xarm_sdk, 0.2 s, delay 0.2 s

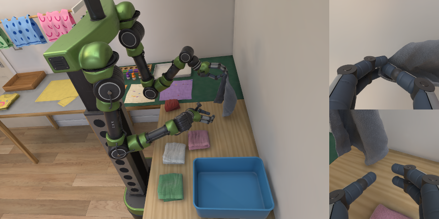R 468 10 166, 77 40 -50, 48 -88 3, 25, tips 0 -21 145, 12 20 147, -12 20 147. L 563 150 352, 96 -21 -19, -20 -1 -98, 0, tips 0 5 142, 12 -3 144, -12 -7 145. Base. Camera 446 -897 1062, -18 73 -66, 98 9 -17
right.set_servo_cartesian([468.0, 10.3, 166.1, 176.4, -60.1, 31.9])
right.set_gripper_position(166)
right.move_thumb(0.0, -21.4, 145.0)
right.move_index(11.5, 20.3, 146.6)
right.move_middle(-11.5, 20.1, 146.5)
left.set_servo_cartesian([563.2, 149.8, 352.0, -101.1, -3.0, -101.6])
left.set_gripper_position(0)
left.move_thumb(0.0, 4.7, 142.1)
left.move_index(11.5, -2.7, 143.7)
left.move_middle(-11.5, -7.4, 145.4)
base.move(0.0, 0.0, 0.0)

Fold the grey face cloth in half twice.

right.set_servo_cartesian([468.0, 10.2, 166.0, 176.4, -60.1, 31.9])
right.set_gripper_position(168)
right.move_thumb(0.0, -22.1, 145.2)
right.move_index(11.5, 20.2, 146.8)
right.move_middle(-11.5, 20.3, 147.0)
left.set_servo_cartesian([556.0, 142.6, 383.7, -98.1, -4.1, -97.8])
left.move_thumb(0.0, -3.9, 138.0)
left.move_index(11.5, 2.0, 141.6)
left.move_middle(-11.5, 2.6, 141.2)
base.move(-0.1, -0.3, 0.0)
